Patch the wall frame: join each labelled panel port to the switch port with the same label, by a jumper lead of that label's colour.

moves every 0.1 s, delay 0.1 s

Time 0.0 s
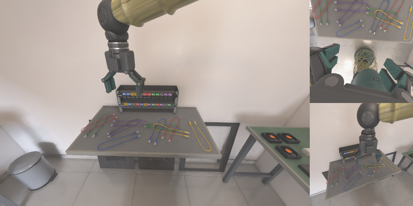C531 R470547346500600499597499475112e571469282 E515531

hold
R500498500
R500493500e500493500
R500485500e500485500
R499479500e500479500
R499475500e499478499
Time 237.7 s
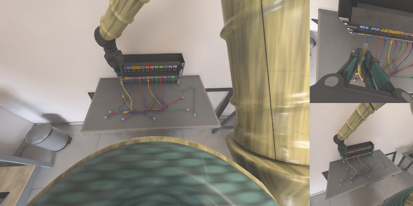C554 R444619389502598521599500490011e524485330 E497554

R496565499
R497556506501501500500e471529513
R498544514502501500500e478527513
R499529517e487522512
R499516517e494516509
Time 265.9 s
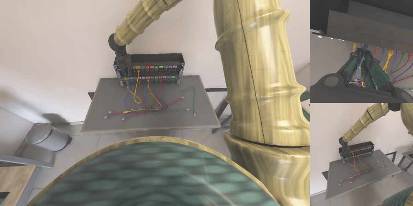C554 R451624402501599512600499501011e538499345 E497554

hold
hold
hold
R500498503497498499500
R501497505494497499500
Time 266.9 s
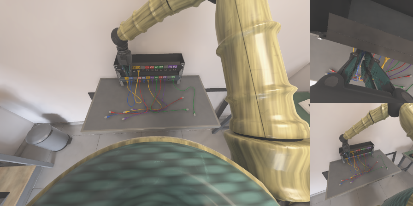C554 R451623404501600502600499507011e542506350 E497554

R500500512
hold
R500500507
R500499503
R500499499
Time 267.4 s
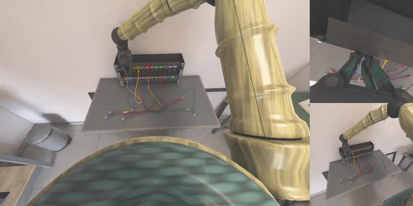C554 R451623405501600502600499507011e542507351 E497554

R501499498
hold
hold
R500499499500500500500
hold
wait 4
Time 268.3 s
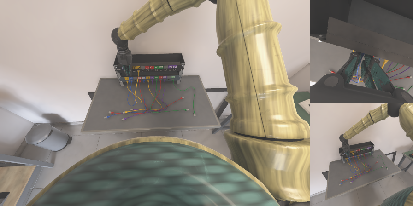C554 R451623405500600503600499507011e542506350 E497554

hold
hold
R500500499500500500510
R500500499500500500508
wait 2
R500497499
R500486495
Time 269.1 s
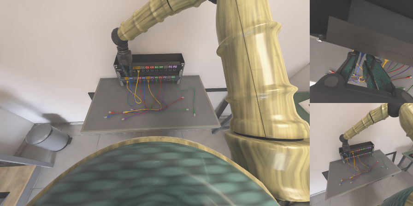C554 R451624404500600503600500507019e542506350 E497554

R499478486500498500507
R496479468500492500500e507481488
R491487453500484499500e506483489
R483496449499473499500e502493496
R475502450498463499500e497503502
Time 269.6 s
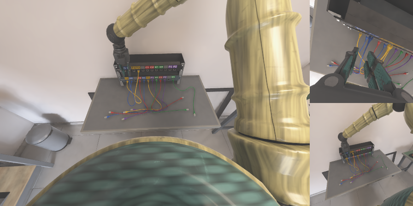C554 R449615389500600503597499524026e545497345 E497554

R472506451497459499500e493510506
R471506450497458499500e490512507
R472504449498458499500e487512506
R473507450498459499500e483513506
R473514452499461498500e478516507
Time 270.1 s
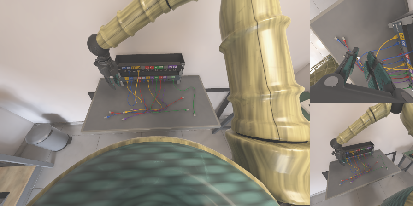C554 R436617365501600500560499580026e540501347 E497554

R476525458499465498500
R485544475499479499500
R495559491499492500500e478531513
R500559499e483532513
R501550501e486527510
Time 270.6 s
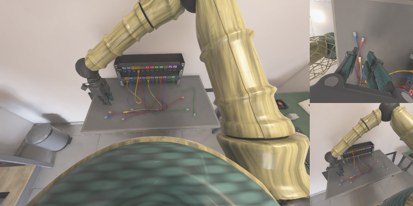C554 R427639347504600499514500599026e525516353 E497554

R500535500e489519506
R500525499
R500516500
R501511501
R500507500
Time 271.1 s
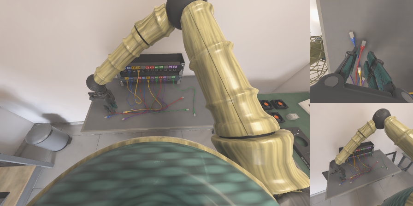C554 R427655347503600499514500599026e521523354 E497554

R500505500
R500503500
R500502500
hold
hold
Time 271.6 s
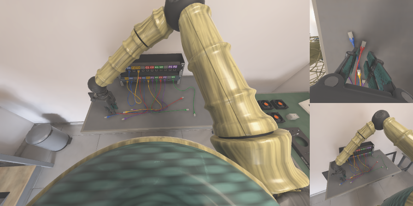C554 R427657347503600499515500599026e520524355 E497554

R500501500500500500493
R500506499500499500500
R500513498e497509503
R500515498500498500500
R500513498
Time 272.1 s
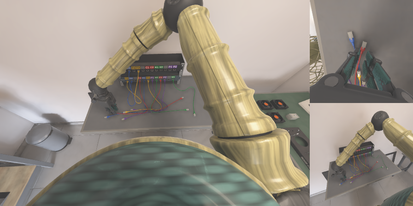C554 R427661347503600499513500599019e519527355 E497554

R500508499
hold
hold
R501499500500500500480
hold
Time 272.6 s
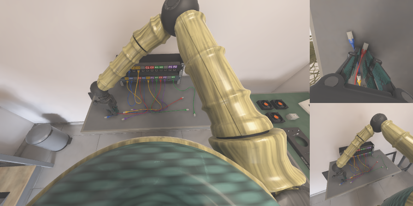C554 R427664347503600499512500599019e518528356 E497554

R500500500
hold
hold
hold
R500498500
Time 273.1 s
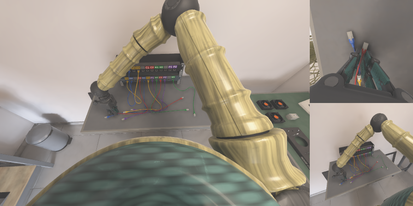C554 R427663347503600499512500599012e518528356 E497554

R500488500500501500500
R500475500500503500500e510486497
R504460499500506501500e519477495
R512450498499509502500e529468493
R526447498498516503500e543461491
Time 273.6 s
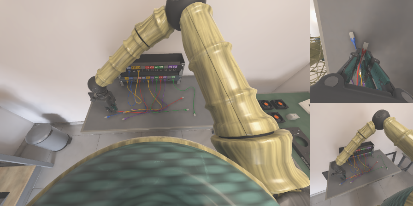C554 R428653347503600500517500599012e523522354 E497554

R539451497497523505500e555459489
R549456499498527506500e563460485
R553461504498529506500e565462481
R554468514499530506500e564468479
R554475526500531506500e561474479
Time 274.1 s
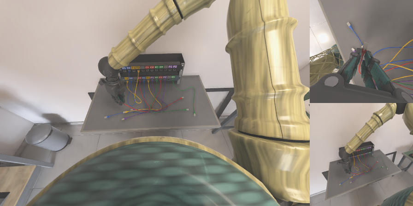C554 R451626348491600498559507580012e558496345 E497554

R551484537500531506500e554482481
R547490545501530506500e544488483
R544494549502529505500e534490485
R543495551503528504500e526490485
R542495551504528504500e519489485
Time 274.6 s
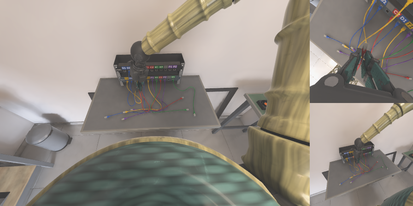C554 R475620368482598507590514541012e579491338 E497554

R540496549504527504500e512489487
R530503544504523503500e498492494
R518511538503518501500e487497501
R506514529503512500500e482501506
R499512521502507500500e484503507
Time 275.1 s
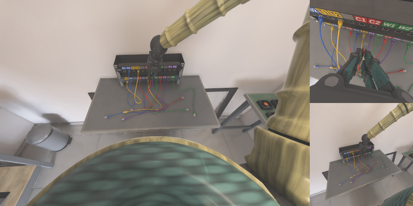C554 R492621393481596520598520499012e584488334 E497554

R498507513e489503506
R500503509501501500500e495503504
R500501507e498502503
R499501505
R498500504
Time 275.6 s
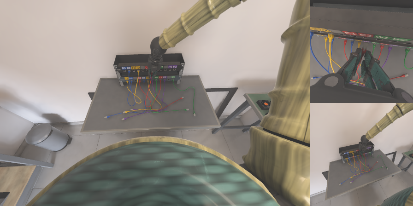C554 R492624400482596524598520493012e579490337 E497554

hold
hold
hold
R500500500
hold
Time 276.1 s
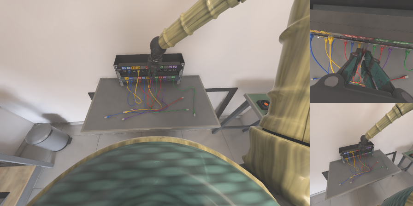C554 R492624401482596524598520493012e579491337 E497554

hold
hold
hold
hold
R500500501
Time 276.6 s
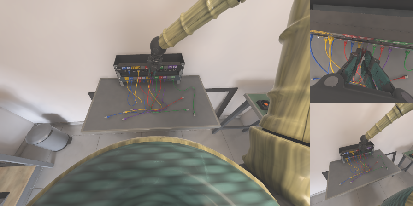C554 R492624401482596524598520493012e579491337 E497554

R500500502500501499500
R500500503
R500500503
R500500503
R500500503
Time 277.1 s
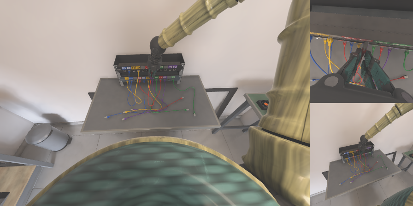C554 R492625403483596524598519492012e579491338 E497554

R500499503
R500500500
hold
hold
hold
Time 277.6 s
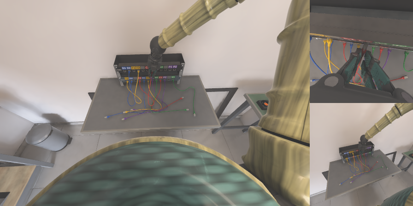C554 R492625403483596524598519492012e578491338 E497554

hold
hold
R498500500500500497500
R497500499499500494500
R496501499
R496502500
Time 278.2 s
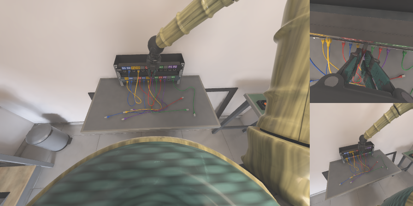C554 R492625403488597523599514492012e575490338 E497554

hold
R500500501500499500500
R501499501497496500500
R502497502493493501500
R504496504490490501500
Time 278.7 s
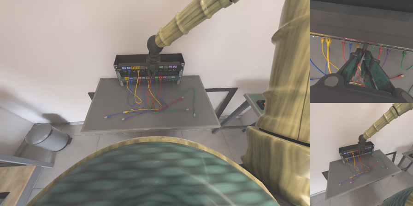C554 R492625403488597520599513495012e576492339 E497554

R505495504490489501500
R503496503494493501500
R500498502498498500500
hold
hold
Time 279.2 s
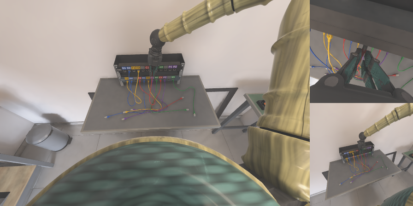C554 R493623404486599506599514505011e587502344 E497554

hold
R501498504498498500500
R501497506495497500500
R501497508496498500500
R500499508e502508504
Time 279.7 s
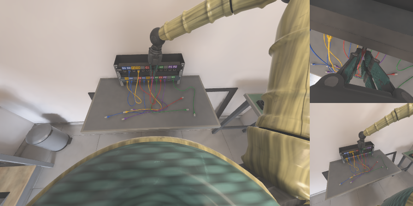C554 R493623405486599499599514507011e588505346 E497554

R500500510
R500500511
R500500510
R500500511
hold
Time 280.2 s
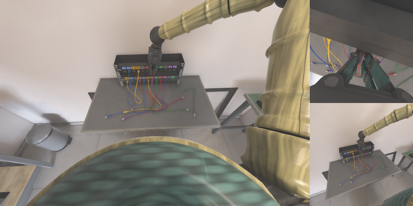C554 R493622407486599499599514508012e588508348 E497554

hold
R500500503
R500500499
R500499498
hold
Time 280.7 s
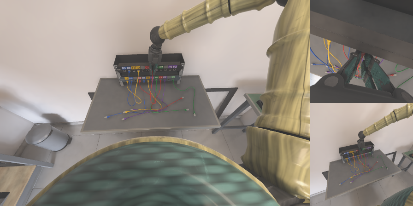C554 R493622407486599500599514507011e588506346 E497554

hold
R500499499
R500499500500500500510
R500499500500500500505
hold
hold
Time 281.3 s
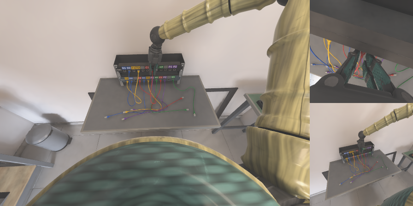C554 R493622407486599500599514507017e588506346 E497554

R500500498
R500500491
R500501484499500500500
R500500487
hold
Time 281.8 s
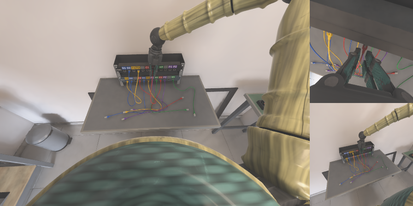C554 R494622402486599500599514507017e589504345 E497554

hold
R500501501500500500483
R499500500
hold
hold
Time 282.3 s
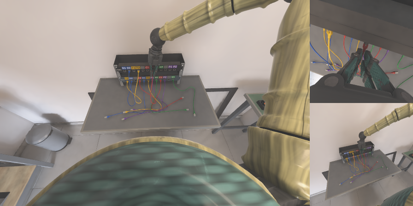C554 R494623402486599500599514507008e588504345 E497554

hold
R500499503
R499499506
R499499510e501506504
R499500513
hold
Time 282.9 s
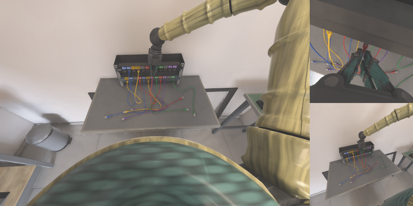C554 R493623404487599498599513507008e588506347 E497554

hold
R500500503
R500500498
R501500497
R500499497
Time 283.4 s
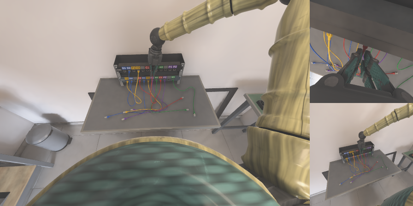C554 R493623403486599500599514507008e589505345 E497554

R500499497
hold
R500499499500500500500
hold
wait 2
R500500500
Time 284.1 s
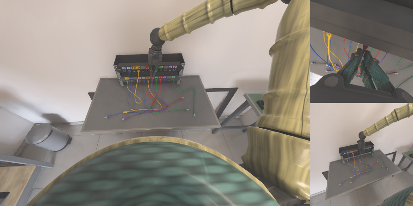C554 R493623403486599500599514507008e589505345 E497554

hold
hold
hold
R500500499500500500512
hold
hold
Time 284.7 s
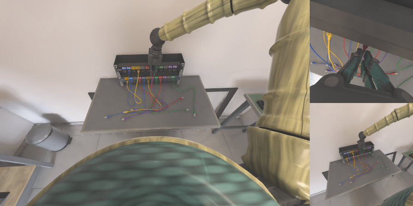C554 R493623403486599500599514507020e588505345 E497554

hold
hold
R501492497
R503481492499500500506
R509478479499505500500
R517484463500512499500e515472474
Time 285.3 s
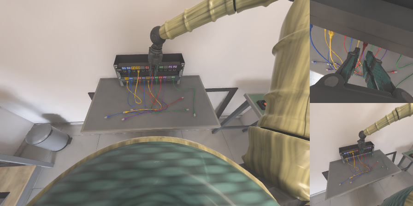C554 R495618401486599499599514506026e591500341 E497554

R529493455500522498500e515466467
R542501457499533497500e510461462
R550505460498539497500e504459460
R552507461497541497500e499461460
R553507461497542497500e495464461
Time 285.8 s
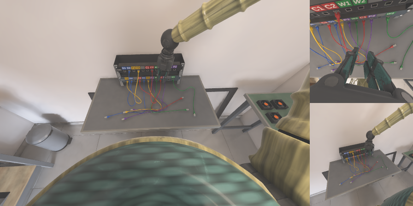C554 R515617379491599505589510455026e596480321 E497554

R553507461496542497500e492467463
R552511461496542497500e488472469
R551518463495542497500e484479478
R542533470496536498500e475491499
R529551480497527498500e463506525
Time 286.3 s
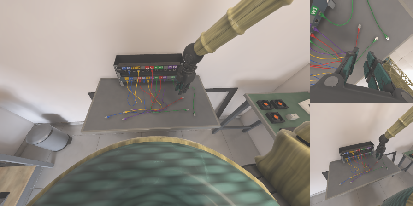C554 R543624360498600503532503405026e590468308 E497554

R515558489497517499500e456518542
R505554497498510499500e457523545
R501542500500505499500e463522537
R500530499500502499500e472518527
R500520499500501500500e481513517
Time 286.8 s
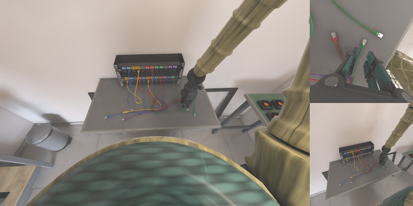C554 R549650355500600500509500400026e571478327 E497554

R500514500500501500500e487509512
R500510500e491506508
R500506500501501500500e493504505
R499504499
R500502499
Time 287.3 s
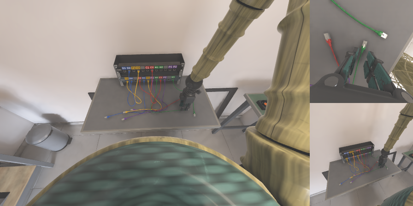C554 R549657355500600500507500400026e566482332 E497554

R500501500
hold
hold
R500501500500500500494
R500507500
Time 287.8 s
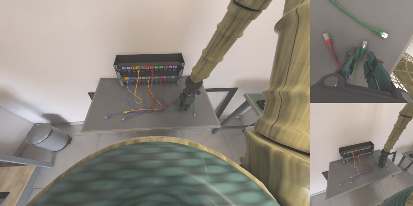C554 R549657355500600500507500400026e565482332 E497554

R501514501
R501517502
R500516501
R500509500
hold
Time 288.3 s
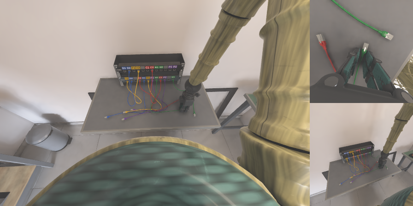C554 R549664356499600500507500400020e561487337 E497554

hold
R500502500500500500480
hold
hold
hold
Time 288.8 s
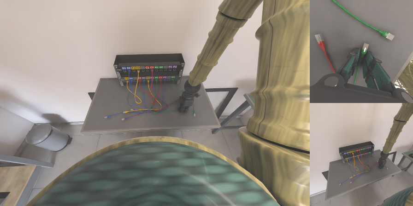C554 R549664356500600500507500400020e560488338 E497554

hold
hold
hold
hold
R500489501500499500500
R500474501
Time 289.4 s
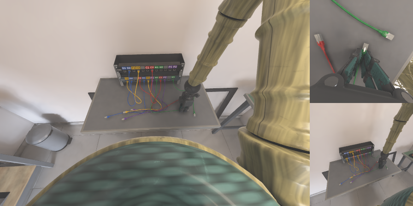C554 R549664356500600500507500400011e561487337 E497554

R500456499500498500500e537469466
R500444498500498500500e547464454
R500436499500498500500e551464446
R498434502499496499500e549469444
R488439510499488498500e538479456
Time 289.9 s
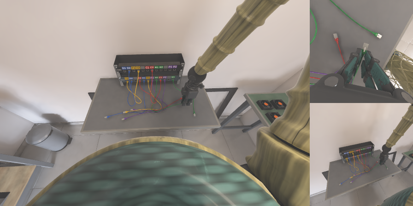C554 R549641356500600501510501400011e578472318 E497554

R477449520500478497500e523491476
R465469532501468495500e503503503
R457488540502462494500e488512524
R453498543503459495500e481517533
R452499543504458496500e482518532
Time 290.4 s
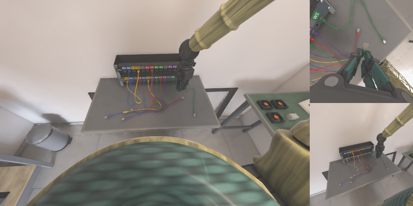C554 R536619368507600503552499415011e586468311 E497554

R453498542505458497500e485520530
R455499542506460497500e487521528
R463505540506466498500e491522527
R473512537505473499500
R486514530503483500500
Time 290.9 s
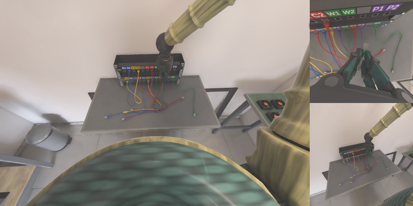C554 R511620391506598517597498475011e578482329 E497554

R494513522502491501500
R498509515501496501500
R499505510501498500500
R499501508
R499500505
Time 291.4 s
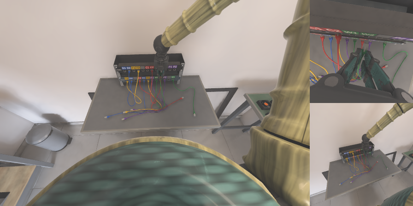C554 R508625401503598519599499488011e577487334 E497554

R500500503
R500500502
hold
hold
hold
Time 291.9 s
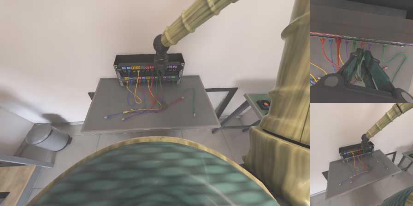C554 R508625403503598520599499488011e576487335 E497554

R500500501
R500500502500499500500e504504502
R500500503
R500500503
R500500503
R499500502
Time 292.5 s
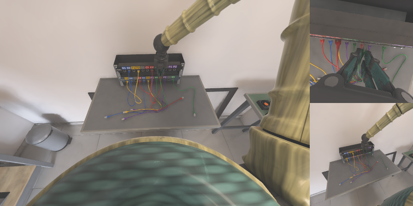C554 R508625404503598520599499489011e577489336 E497554

R500500503
R500500500
hold
hold
hold
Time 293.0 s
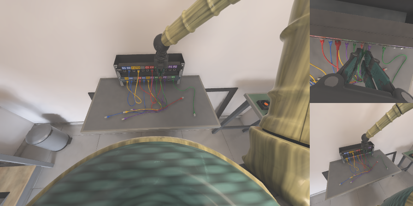C554 R508625404503598520599499489011e577489336 E497554

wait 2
R498500500
R497501500
R497502500
R498502500
hold
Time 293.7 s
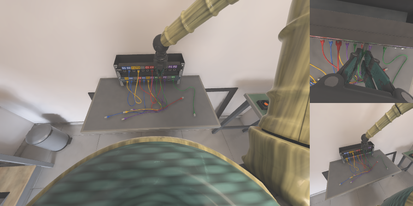C554 R507626404503598520599499488011e576489336 E497554

R499501500499499500500
R500499501496496500500
R502498502493493501500
R503496503490490501500
R504495503490489501500
